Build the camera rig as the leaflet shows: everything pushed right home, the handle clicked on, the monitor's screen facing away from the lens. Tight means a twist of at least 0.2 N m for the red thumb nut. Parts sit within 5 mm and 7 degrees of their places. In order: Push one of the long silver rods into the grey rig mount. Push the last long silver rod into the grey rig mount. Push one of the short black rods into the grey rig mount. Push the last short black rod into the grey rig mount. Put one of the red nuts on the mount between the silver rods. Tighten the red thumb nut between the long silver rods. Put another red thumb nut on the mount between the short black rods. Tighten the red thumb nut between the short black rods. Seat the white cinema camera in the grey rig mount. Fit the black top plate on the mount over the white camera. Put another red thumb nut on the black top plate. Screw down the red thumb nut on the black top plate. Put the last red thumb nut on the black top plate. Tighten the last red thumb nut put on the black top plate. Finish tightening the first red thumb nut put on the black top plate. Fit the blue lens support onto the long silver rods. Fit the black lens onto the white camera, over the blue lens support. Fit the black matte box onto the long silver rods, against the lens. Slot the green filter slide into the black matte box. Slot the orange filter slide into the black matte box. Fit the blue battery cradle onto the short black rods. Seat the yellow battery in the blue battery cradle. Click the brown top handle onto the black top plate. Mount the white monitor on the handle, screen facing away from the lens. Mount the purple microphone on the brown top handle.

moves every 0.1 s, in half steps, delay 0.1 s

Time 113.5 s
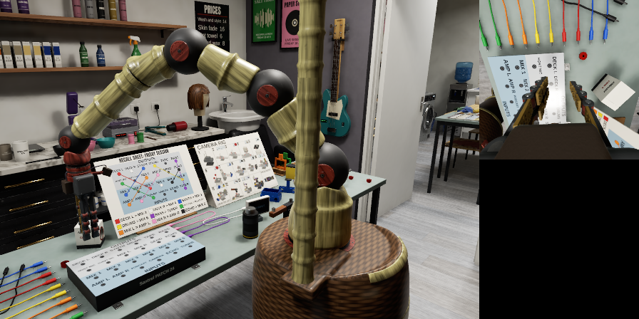C516 R379624493499600501432499574047e467495475

hold
hold
hold
hold
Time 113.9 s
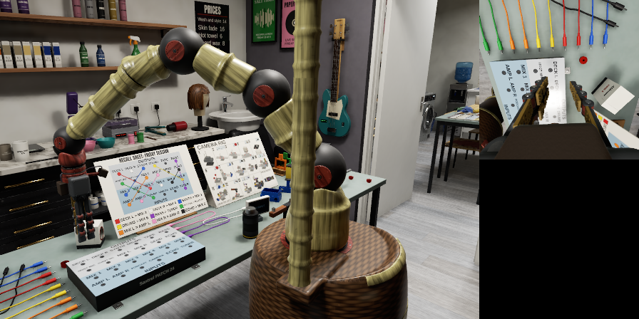C516 R378624491499600501432499574047e466495473

hold
hold
hold
hold
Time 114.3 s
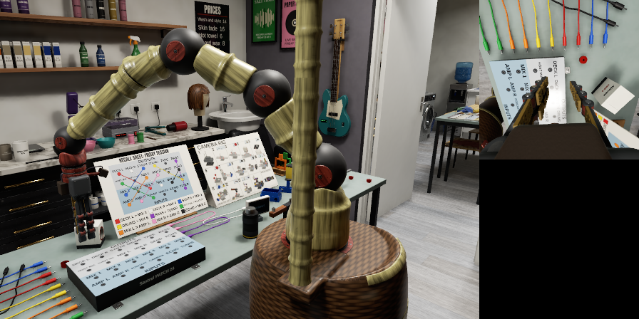C516 R378624491499600500432499574047e466496473

hold
R495502504
R483512507
R468524513
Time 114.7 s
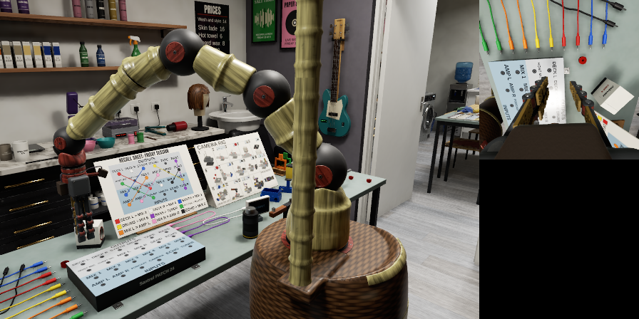C516 R377625491499600500432499574047e465496473

R455532519
R444540522
R438546524500502500500
R444548522
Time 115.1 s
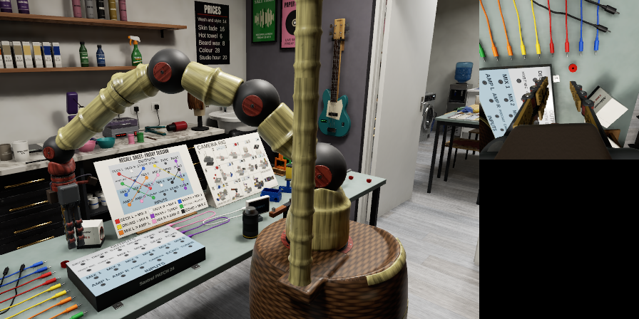C516 R366634496500600500432500574047e457507476

R457548516
R474538510
R487528506
R497518503
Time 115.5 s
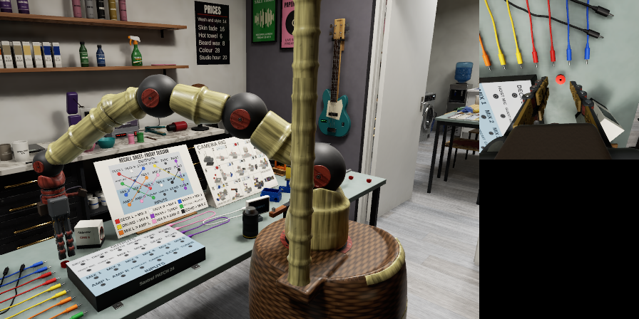C516 R357644499500600500433500574047e448522479

R502512501
hold
R502498499
hold
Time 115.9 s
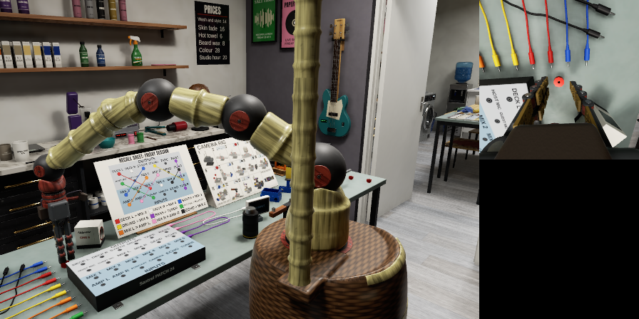C516 R356647499500600500433499574047e447525479

hold
R504500499498502501500
R504506499499504502500
R504514499501504502500
R504516499500504500500
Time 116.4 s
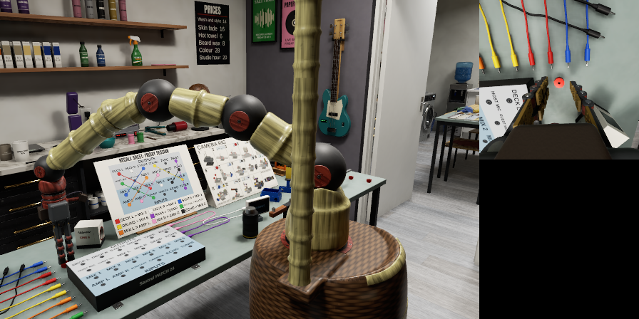C516 R356648499499600500434500575047e447525479

R504518499
R502516499
R502510499
R504504501
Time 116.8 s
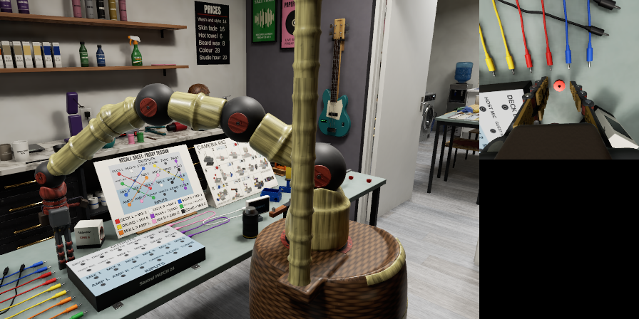C516 R356653499499600500435500576047e446529479

R504500501
hold
R502496499501502502466
hold
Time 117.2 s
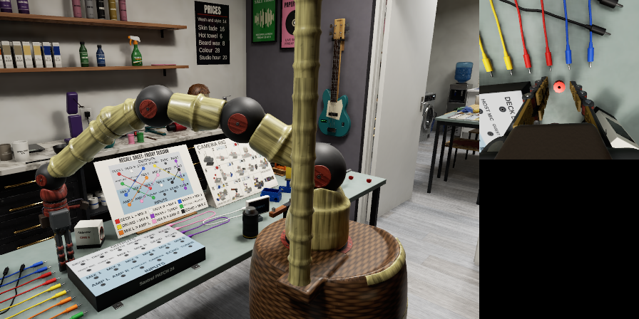C516 R356654499499600500435500576047e446529479

R504496499500500500500
hold
hold
hold
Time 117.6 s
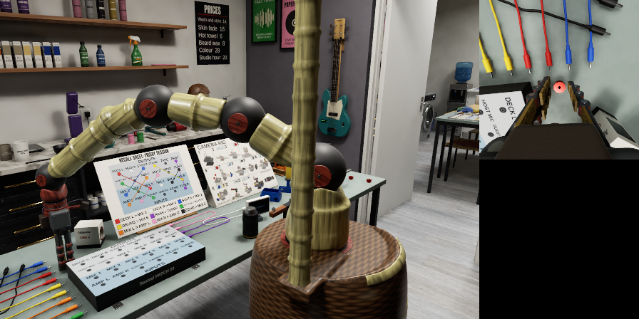C516 R356654499499600500436499577033e446529479

hold
hold
hold
hold
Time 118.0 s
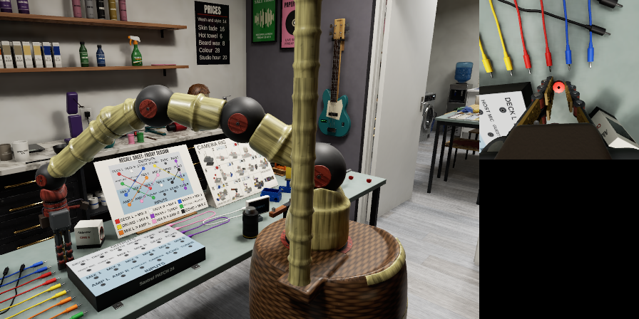C516 R356654499499600500436500577024e446529479

hold
hold
R502488501
R504480501
R512470505
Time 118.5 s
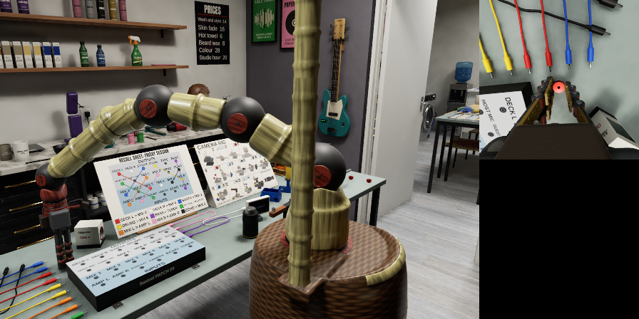C516 R356653499499600500436500577023e446528479

R522460512
R538450523
R552444531500502500500
R568442541
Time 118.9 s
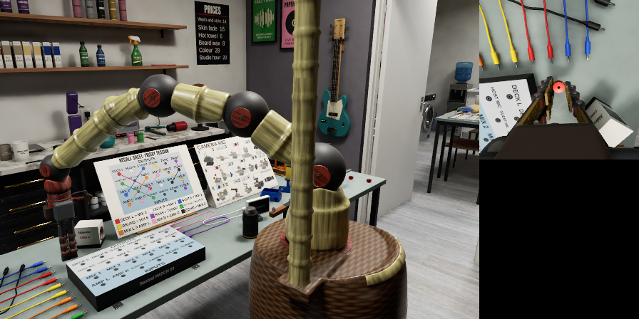C516 R360646501499600500436499577023e450520480

R578442546499502498500
R583446549
R585450551499502498500
R586458553
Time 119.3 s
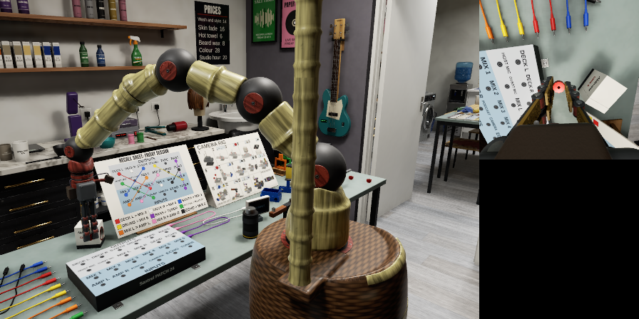C516 R376634511498600500437499578023e461505484

R588464554501502498500
R591472555
R591478557499502498500
R593482557499502498500
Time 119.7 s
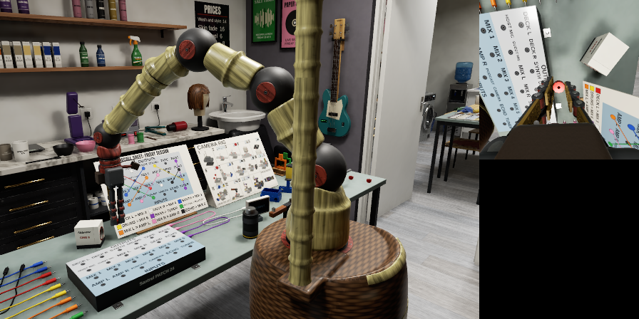C516 R394627523498600500438499578023e474493489

R593482557
R593482557501502498500
R593482557
R591480557500502500500
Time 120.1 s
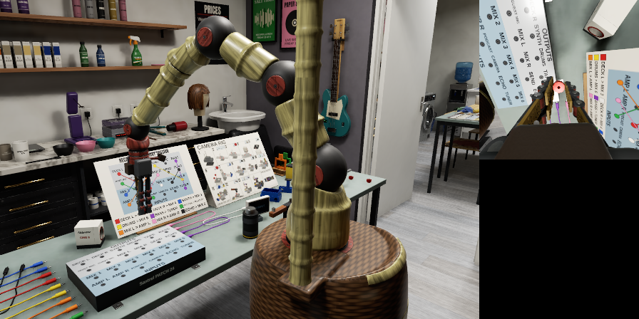C516 R414624535499600500439499579023e486486494

R591482557500502500500
R593482557499502498500
R593482557501502498500
R593482557501502498500
